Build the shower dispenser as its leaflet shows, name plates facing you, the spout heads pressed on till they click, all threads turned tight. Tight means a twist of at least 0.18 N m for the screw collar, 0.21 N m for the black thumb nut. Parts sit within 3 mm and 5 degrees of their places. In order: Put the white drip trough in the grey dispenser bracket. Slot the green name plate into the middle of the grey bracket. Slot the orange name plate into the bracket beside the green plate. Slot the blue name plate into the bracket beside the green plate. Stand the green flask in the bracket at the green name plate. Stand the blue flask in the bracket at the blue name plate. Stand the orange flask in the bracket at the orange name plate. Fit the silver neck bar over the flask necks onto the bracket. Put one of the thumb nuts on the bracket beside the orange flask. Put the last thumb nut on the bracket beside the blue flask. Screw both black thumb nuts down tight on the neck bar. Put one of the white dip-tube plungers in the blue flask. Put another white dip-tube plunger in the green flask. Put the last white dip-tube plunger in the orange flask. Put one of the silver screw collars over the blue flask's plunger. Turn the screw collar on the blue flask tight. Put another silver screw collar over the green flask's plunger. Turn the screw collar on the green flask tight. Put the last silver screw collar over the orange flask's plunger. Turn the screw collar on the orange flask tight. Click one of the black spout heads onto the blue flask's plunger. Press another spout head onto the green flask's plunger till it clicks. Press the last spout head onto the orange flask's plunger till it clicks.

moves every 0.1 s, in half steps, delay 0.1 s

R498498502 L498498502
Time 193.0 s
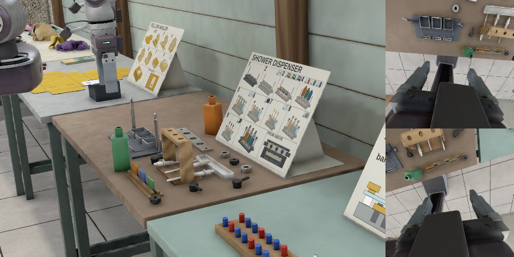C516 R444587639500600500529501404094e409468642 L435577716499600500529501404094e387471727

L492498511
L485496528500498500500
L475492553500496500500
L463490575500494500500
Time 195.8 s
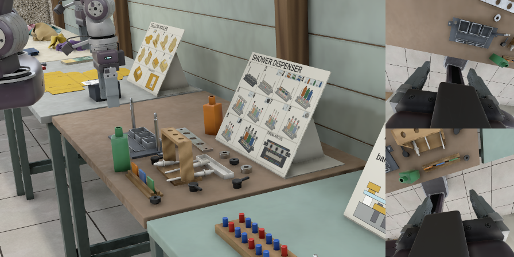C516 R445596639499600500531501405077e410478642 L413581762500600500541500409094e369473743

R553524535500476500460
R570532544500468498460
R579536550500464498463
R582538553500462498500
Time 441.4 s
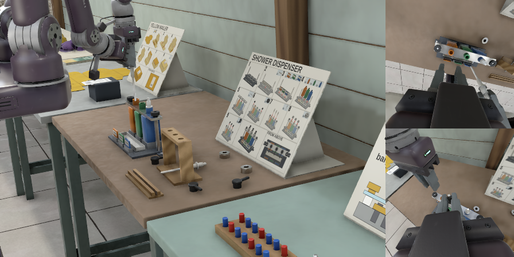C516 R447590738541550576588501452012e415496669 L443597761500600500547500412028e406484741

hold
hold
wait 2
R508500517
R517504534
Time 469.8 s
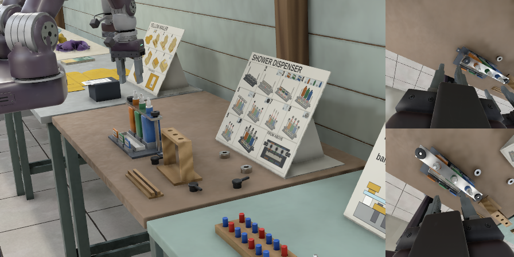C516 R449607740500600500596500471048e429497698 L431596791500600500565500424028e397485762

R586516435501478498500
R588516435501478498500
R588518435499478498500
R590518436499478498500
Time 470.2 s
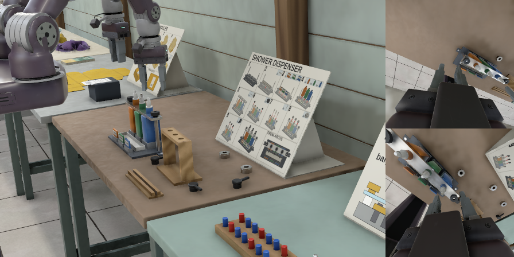C516 R465611728499600500599501485048e438499693 L431596790500600500565500424028e397485762

R591518434501478498500
R591516434501478498500
R588516435499478498500
R588518435499476498500
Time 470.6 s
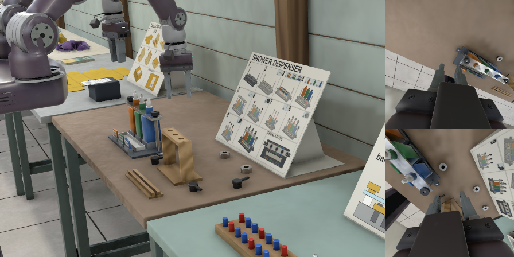C516 R487615714499600500600501503048e453505684 L431596790500600500565500424028e397485762

R588522437499476498500
R585536438499478498500
R573554447501478498500
R555576459501478498500
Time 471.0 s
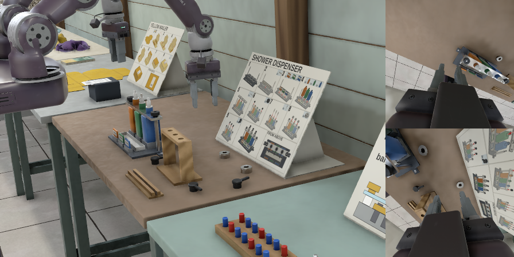C516 R505622701499600500598501520048e464516677 L431596790500600500565500424028e397484762

R536590475501478498500
R518596488499480496500
R505586495499484496500
R500562500501490498500
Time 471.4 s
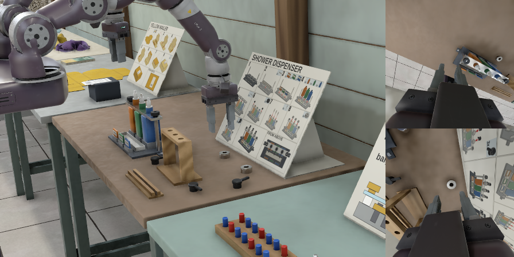C516 R512641696499600500594501535048e471533677 L431596790500600500565500424028e397484762

R500534500501494498500
R500514500
hold
hold
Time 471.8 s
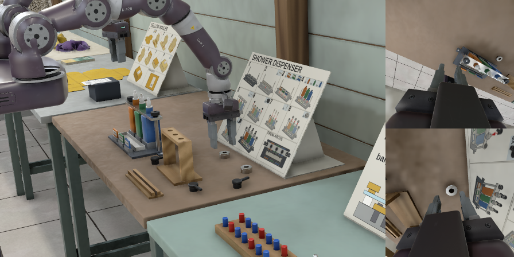C516 R512648696499600500592501539048e471537677 L431596790500600500565500424028e397484762

hold
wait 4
R498500501500496500500
R499504504502490501500
R500506506502482501500
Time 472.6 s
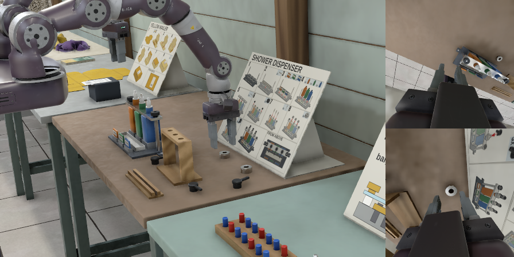C516 R512648697500600500592500540048e471537677 L431596790500600500565500424028e397484762

R501510504500480500500
R501520504500484500500
R501530504
R499532502501496498500
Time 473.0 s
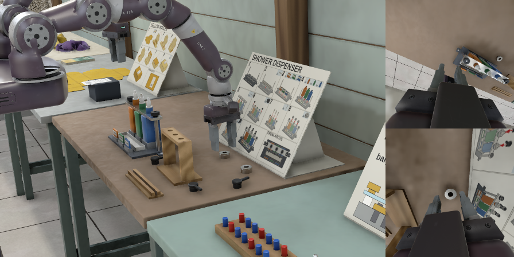C516 R513652698499600500586501552048e472543678 L431596790500600500565500424028e397484762

R498526499
hold
R499502498
hold
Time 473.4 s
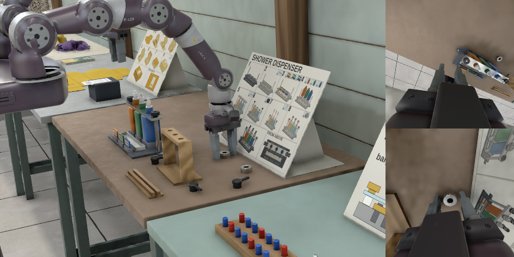C516 R513657698500600500585500553048e472546678 L431596790500600500565500424028e397484762

R498498499500500500460
R498498499500500500460
R498498499500500500469
hold
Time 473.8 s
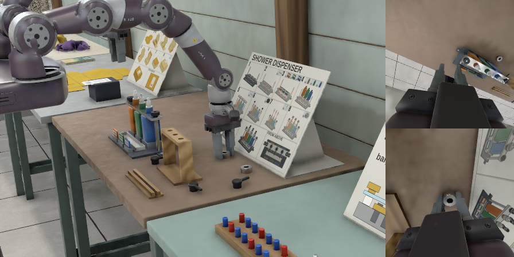C516 R513657698500600500585500553030e472546678 L431596790500600500565500424028e397484762

hold
R499498498
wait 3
R490482506500496500500
R478466513500490500500
R458452524500480500500
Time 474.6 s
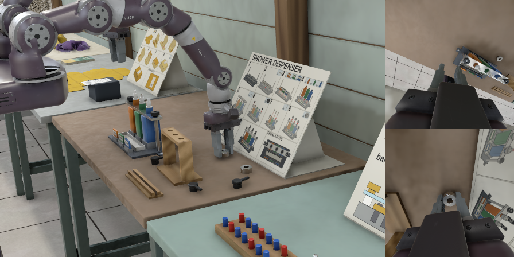C516 R511654700500600500583500555030e471542679 L431596790500600500565500424028e397484762

R440442535499470502500
R431436541499464502500
R426436544501462502500
R428434544501462502500
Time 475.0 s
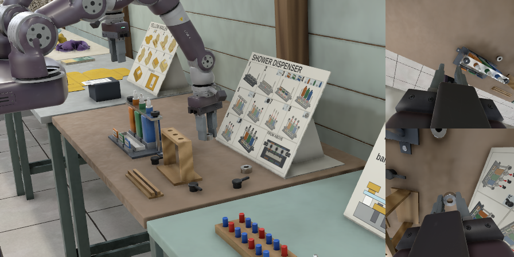C516 R497641708501600501567499574030e463526685 L431596790500600500565500424028e397484762

R428434542499462502500
R428434544499462502500
R426434544499462502500
R426434544499462502500
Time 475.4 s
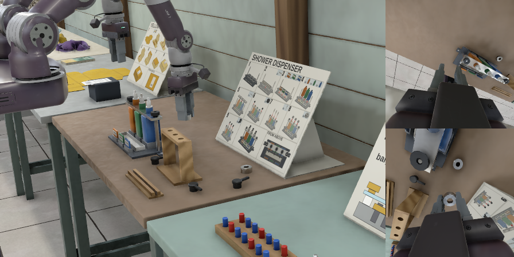C516 R482627717500600500544499590030e452512690 L431596790500600500565500424028e397485762

R428434544499462502500
R428434544501462502500
R428436542501462502500
R431446541499464502500
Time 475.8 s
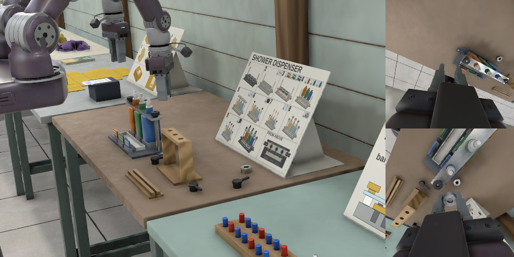C516 R469615726500600501521499598030e442503692 L431596790500600500565500424028e397485762

R436460538499468502500
R458490524499476502500
R483514510502478501500
R495516503502452501500
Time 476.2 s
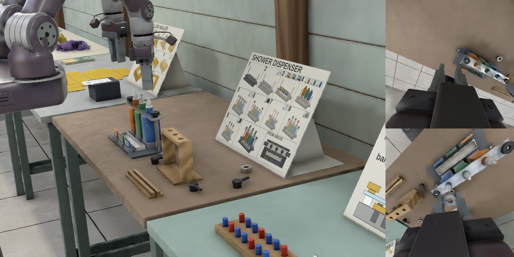C516 R458610732500600500498500600030e434498695 L430596791500600500565500424028e397485762

R498506499500422500500
R499500498500408500500
R497498497501412498500
R499498498501444498500
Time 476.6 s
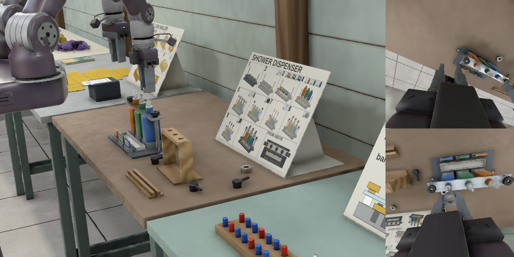C516 R458611733500600500441499580030e434499696 L431596790500600500565500424028e397485762

R499498498500478500500
hold
hold
hold
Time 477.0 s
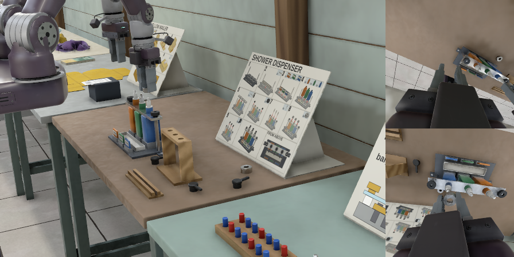C516 R458611733500600500433499574030e434499696 L431596790500600500565500424028e397485762

hold
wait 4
R500518494
R498538491
R498542491500500500500
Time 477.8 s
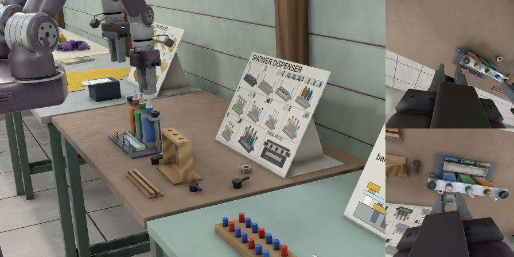C516 R458614732499600500433500574030e434500696 L431596790500600500565500424028e397485762

R498534493
R500522494
R499508496
R499502498
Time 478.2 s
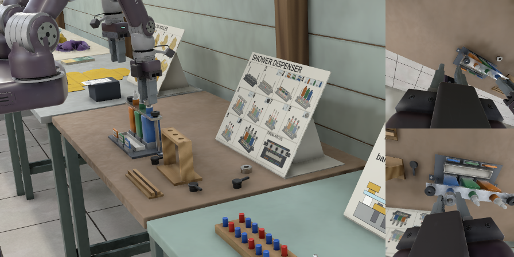C516 R458621731499600500433500574030e436505699 L431596791500600500565500424028e397485762

R499502498
R499502498
R499502498
R499502498
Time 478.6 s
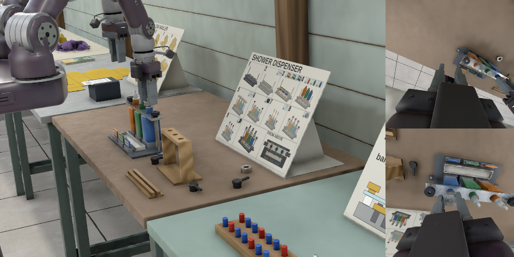C516 R457622731499600500433500574030e437505699 L431596791500600500565500424028e397485762

hold
R499500498
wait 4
R501500498
R501502498
